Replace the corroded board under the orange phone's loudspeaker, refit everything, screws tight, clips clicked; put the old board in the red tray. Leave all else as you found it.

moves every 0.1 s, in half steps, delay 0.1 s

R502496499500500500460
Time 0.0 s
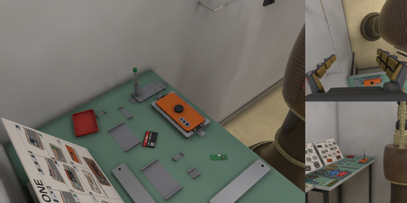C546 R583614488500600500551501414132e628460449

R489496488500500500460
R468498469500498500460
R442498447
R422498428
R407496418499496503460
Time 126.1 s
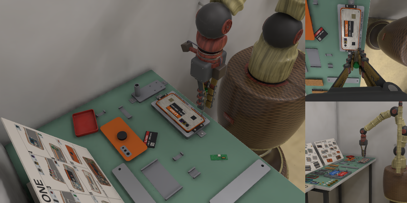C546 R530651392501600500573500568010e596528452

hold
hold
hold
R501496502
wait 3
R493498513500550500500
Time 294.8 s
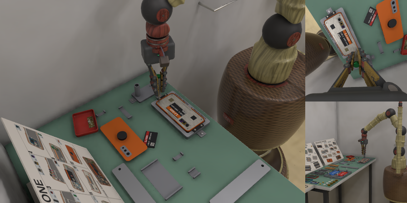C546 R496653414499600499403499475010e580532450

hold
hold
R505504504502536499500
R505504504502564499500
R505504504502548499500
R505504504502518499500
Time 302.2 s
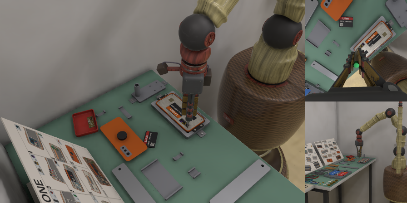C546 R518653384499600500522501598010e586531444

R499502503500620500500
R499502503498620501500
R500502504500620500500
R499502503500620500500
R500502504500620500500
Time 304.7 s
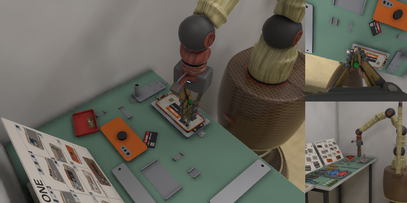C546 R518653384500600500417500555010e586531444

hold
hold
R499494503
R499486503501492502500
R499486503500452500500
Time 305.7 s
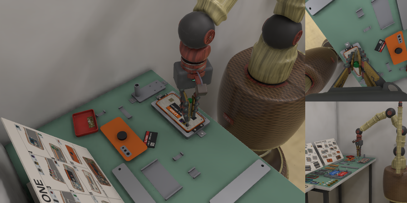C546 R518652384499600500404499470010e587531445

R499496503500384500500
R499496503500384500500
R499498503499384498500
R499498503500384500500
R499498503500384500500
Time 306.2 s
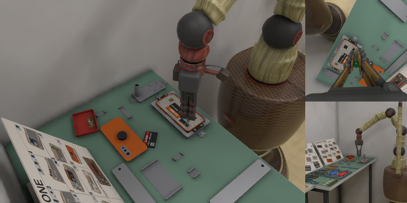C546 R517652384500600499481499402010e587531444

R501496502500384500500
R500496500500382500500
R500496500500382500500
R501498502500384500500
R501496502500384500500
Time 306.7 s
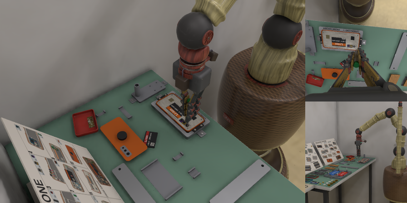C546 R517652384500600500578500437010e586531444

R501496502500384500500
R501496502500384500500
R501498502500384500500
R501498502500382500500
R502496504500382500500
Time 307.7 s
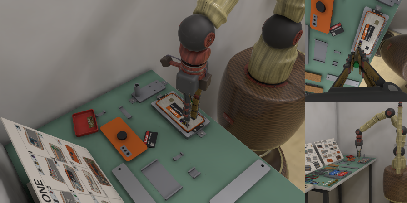C546 R518653384499600500556501583010e586531444

R501502502500614500500
R499502503499618498500
R499502503497618499500
R499502503498618501500
R500502504499618503500
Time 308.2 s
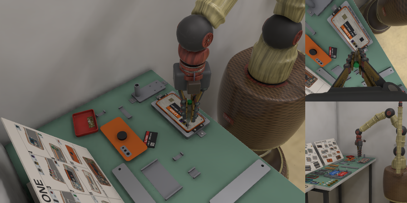C546 R517653384500600500600500494010e585531443

R500502504498618501500
R500502504498620501500
R500502504500618500500
R500502504500618500500
R500502504500618500500
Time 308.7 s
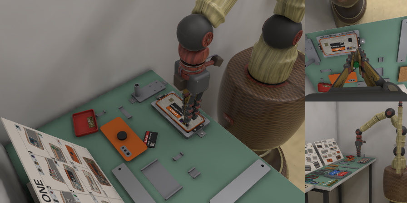C546 R518653384500600500542500409010e586531444

R502502504501618502500
R502502504501618502500
R502502504499618503500
R502502504498620501500
R502502504500620500500
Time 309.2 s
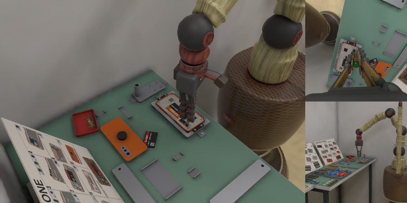C546 R518653384500600499439499421010e586531444

R501500502500618500500
R502500504501618502500
R502500504501618502500
R502500504500618500500
R499500503500610500500
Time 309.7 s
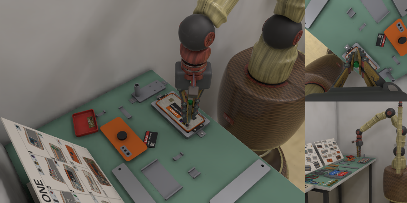C546 R518653384499600499401499517010e586531444

R499500503500570500500
R500500504501526502500
hold
hold
R499492503
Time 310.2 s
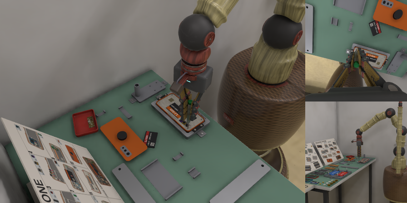C546 R518653384499600499417500555010e586531444

R499486503500492500500
R499486503500452500500
R502492504500410500500
R502496504500388500500
R500498504500384500500
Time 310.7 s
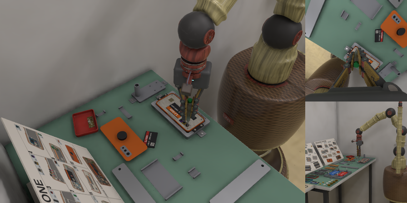C546 R518652384499600499401499514010e587531444

R499498503500384500500
R499496503500384500500
R499496503500384500500
R499496503500384500500
R499498503500384500500
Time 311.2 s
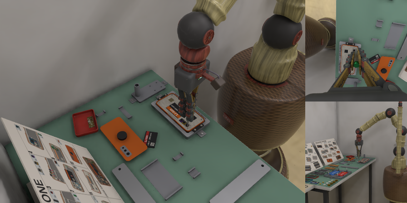C546 R518652384500600500441499419010e587531444

R499496503499384498500
R499496503499384498500
R499496503500382500500
R501498502500382500500
R501498502500384500500
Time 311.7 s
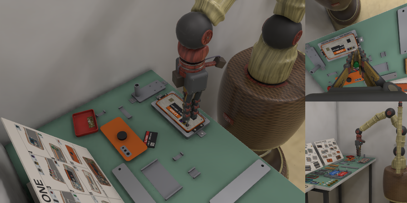C546 R517652384500600500544500410010e586531444

R501498502500384500500
R501496502498384501500
R501496502500384500500
R501496502500384500500
R502498499500382500500
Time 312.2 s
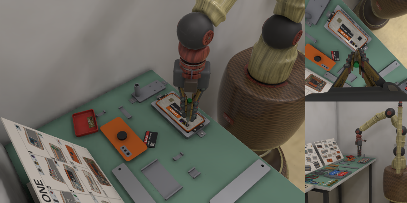C546 R517652384500600500600500497010e586531444

R503496501500382500500
R502496504500384500500
R502498504498392501500
R502504504498432501500
R502510504500482500500
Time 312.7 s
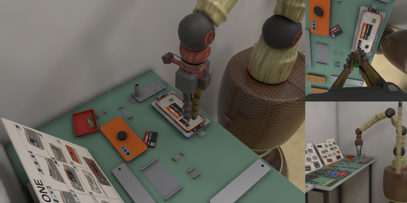C546 R518652384499600500555501584010e587531444

R501508502500544500500
R499502503500592500500
R499502503500612500500
R499502503500618500500
R500502504498618501500
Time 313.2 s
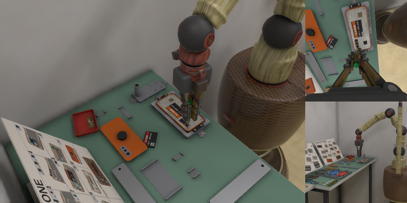C546 R518653384499600501593500537010e586531443

R500502504498618501500
R500502504498618501500
R499502503500620500500
R499502503500620500500
R500502504498618501500
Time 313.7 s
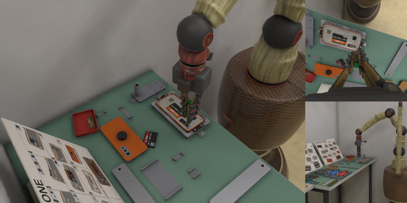C546 R518653384500600500576500435010e585531443

R500502504499618503500
R500502504501618502500
R500502504501618502500
R500502504501618502500
R500502504499618503500
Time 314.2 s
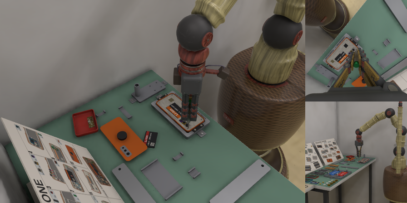C546 R518653384500600500478500402010e586531444

R502500504500618500500
R502500504500618500500
R502500504501618502500
R502500504501618502500
R502500504500618500500
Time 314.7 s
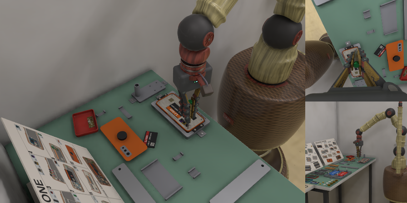C546 R518653384500600499404499473010e586531444

R499500503500618500500
R501500502500610500500
R501500502501570502500
R500500504501528502500
R500500504
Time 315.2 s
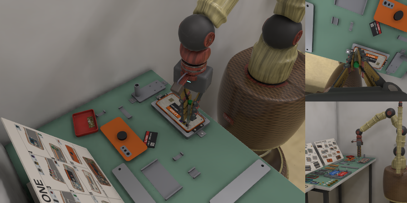C546 R518653384499600499416500555010e586531444

hold
hold
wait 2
R499492503
R499486503501492502500
R499486503500452500500
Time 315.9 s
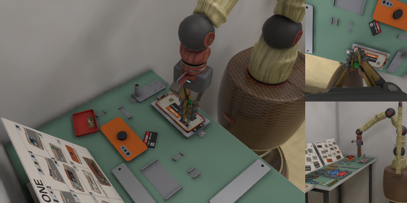C546 R518653384499600499417500556010e586531444

R502492504500408500500
R502496504500388500500
R502498504500384500500
R500496504499384498500
R499496503499384498500
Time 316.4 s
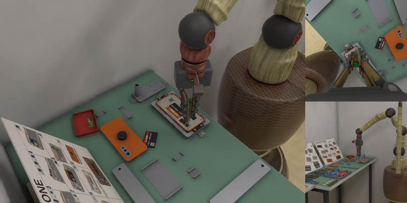C546 R518652384499600499402499481010e587531445

R499496503500384500500
R499498503500384500500
R499498503500384500500
R499496503500382500500
R499496503500382500500
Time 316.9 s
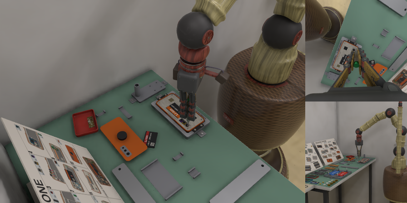C546 R518652384500600500470500405010e586531444

R499496503500384500500
R500498500500384500500
R500498500500384500500
R501496502500384500500
R501496502500384500500
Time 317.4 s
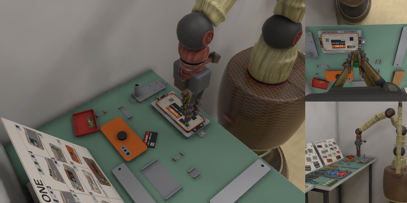C546 R517652384500600500570500429010e586531444

R501496502500384500500
R501498502499382498500
R501498502499382498500
R501496502498384501500
R503496501498384501500
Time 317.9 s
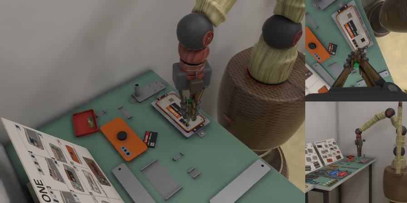C546 R517652384500600500596500529010e586531444

R504498503500392500500
R502504504500432500500
R502510504500482500500
R500508504500544500500
R500500504500590500500
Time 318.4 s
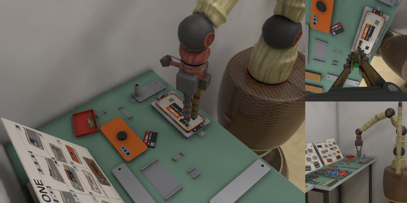C546 R518653383499600500553500585010e586531444

R500500504500612500500
R499500503500618500500
R499500503500620500500
R500500504500620500500
R500500504501618502500
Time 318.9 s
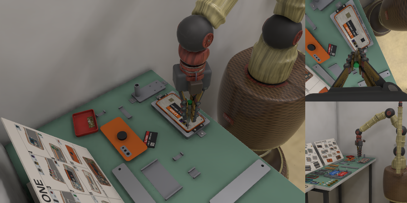C546 R517653384500600500600500505010e585531443

R500500504501618502500
R500500504498618501500
R500500504498618501500
R500500504500618500500
R499500503501620502500
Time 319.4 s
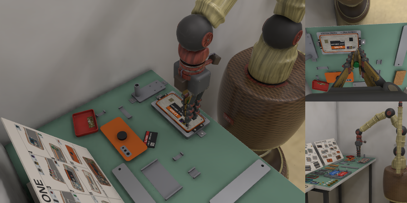C546 R518653384500600500551500414010e586531444

R500500504501620502500
R500500504499618503500
R503500505501618502500
R502500504501618502500
R502500504500618500500
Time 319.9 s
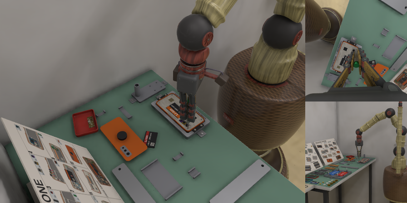C546 R518653384500600499448499415010e586531444

R502500504500618500500
R502500504500618500500
R502500504501616502500
R502500504501618502500
R499500503500610500500
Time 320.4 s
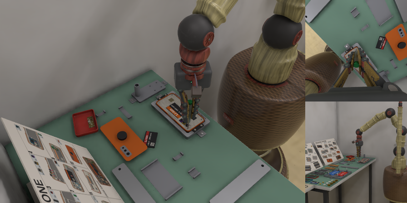C546 R518653384500600499400500506010e586531444

R499500503500570500500
hold
R500500504501504502500
hold
R500498504
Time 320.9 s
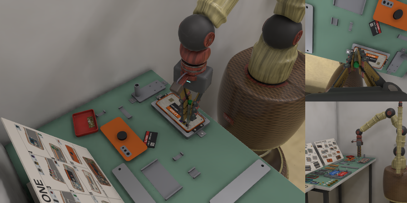C546 R518653384499600499417500555010e586531444

R499492503
R499486503501492502500
R499486503500452500500
R502492504500408500500
R502496504500388500500
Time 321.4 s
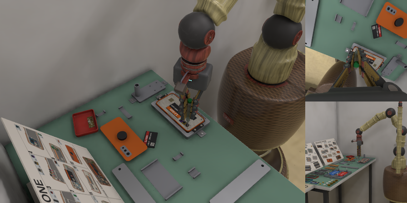C546 R518652384499600499406500534010e587531444

R502498504500386500500
R500496504500384500500
R499496503500384500500
R499496503500384500500
R499498503500384500500
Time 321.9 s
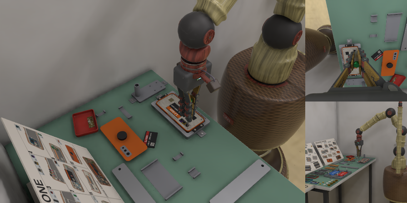C546 R518652384499600499425499434010e587531445

R499498503500384500500
R499496503500382500500
R499496503500382500500
R499496503500384500500
R501498502500384500500
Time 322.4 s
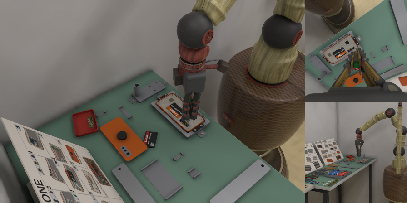C546 R517652384500600500524500403010e586531444

R500498500500384500500
R500496500500384500500
R501496502500384500500
R501496502500384500500
R501498502500382500500
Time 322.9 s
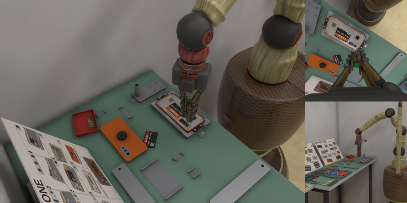C546 R517652384500600500597500475010e586531444

R501498502500382500500
R501496502500384500500
R503496501500384500500
R504498503498392501500
R502504504498432501500
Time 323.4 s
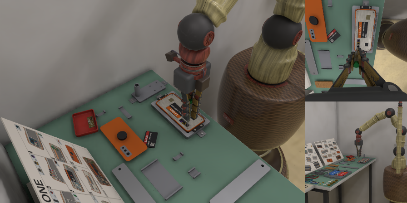C546 R518652383499600500568500574010e586531444

R500508504500482500500
R502508504500544500500
R501502502500590500500
R499500503500612500500
R499500503499618498500
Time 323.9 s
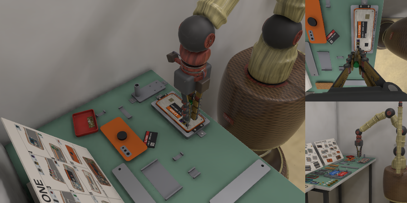C546 R518653384499600501583500556010e586531443

R499500503498620501500
R500500504498618501500
R500500504498618501500
R502500504500618500500
R502500504500618500500
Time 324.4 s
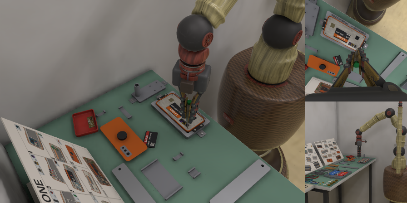C546 R517653384500600500588500453010e586531444

R502500504500618500500
R502500504498618501500
R502500504498618501500
R502500504500618500500
R502500504500618500500
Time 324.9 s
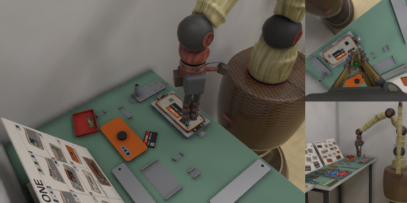C546 R518653384500600500500500400010e586531444

R502500504500618500500
R502500504498618501500
R502500504498618501500
R502502504500618500500
R501500502500618500500
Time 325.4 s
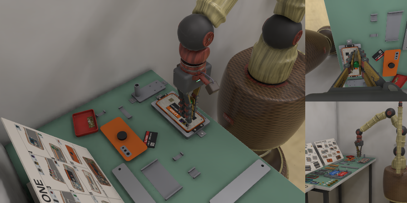C546 R518653384500600499412499453010e586531444

R501500502501618502500
R501500502501618502500
R501500502500610500500
R499500503500570500500
R500500504501526502500
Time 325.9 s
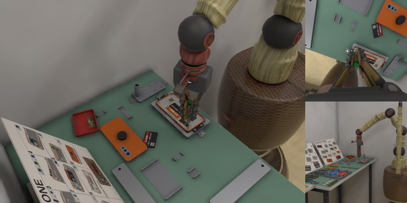C546 R518654384500600499414500551010e586531444

hold
hold
R500498504500500500500
hold
hold
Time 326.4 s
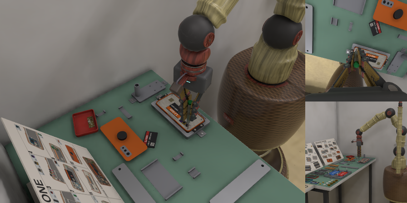C546 R518654384500600499417500556010e586531444

R499492503
R499486503501492502500
R499486503501456502500
R502492504500416500500
R502496504500396500500
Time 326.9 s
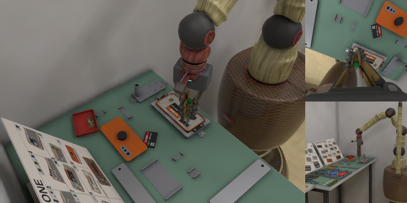C546 R518652384499600499407499536010e587531444

R499496503500394500500
R499496503500394500500
R500496504500392500500
R500498504500392500500
R499498503499392498500
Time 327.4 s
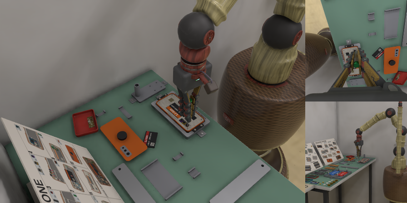C546 R518652384499600499419499441010e587531444

R499498503499394498500
R499496503500394500500
R501496502501392502500
R501496502500392500500
R501496502500392500500
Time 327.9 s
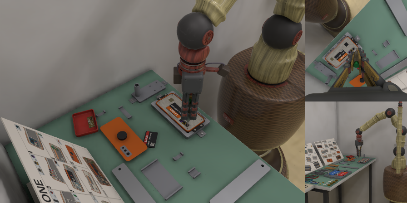C546 R517652384500600500505500400010e586531444

R498498501500392500500
R498498501500394500500
R501498502500400500500
R502504504500436500500
R502510504500482500500
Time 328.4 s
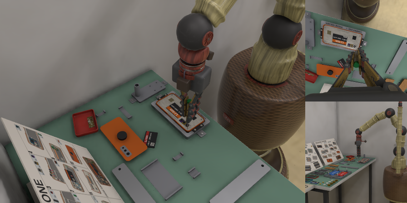C546 R517652384500600500584500446010e586531444

R502508504500532500500
R502504504498568501500
R502504504498584501500
R501504502500586500500
R501504502500584500500
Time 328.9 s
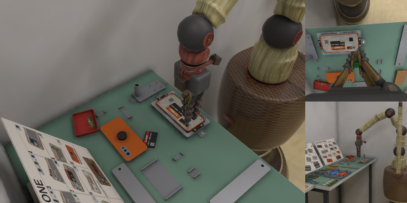C546 R518653384500600500553500415010e586531443

R502506504498582501500
R500506504498582501500
R500506504498582501500
R500506504500582500500
R502506504501582502500
